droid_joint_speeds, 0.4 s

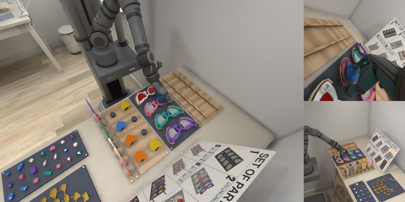R joints -69 31 -58 122 81 15 -57, 490 127 851, 0 0 -100, 100 10 0, 22, tips 14 15 91, 14 61 92, 5 38 53. Torso joints 496. Base. Camera 830 -128 1434, -50 29 -82, 52 85 -2

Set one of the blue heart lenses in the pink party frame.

[0.13, 0.02, 0.15, 0.00, 0.24, -0.05, -0.25, 0.92, 0.003, 0.004, -0.002, 0.001, -0.006, -0.003, 0.000, 0.000, 0.000, 0.000, 0.000, 0.000, 0.000]
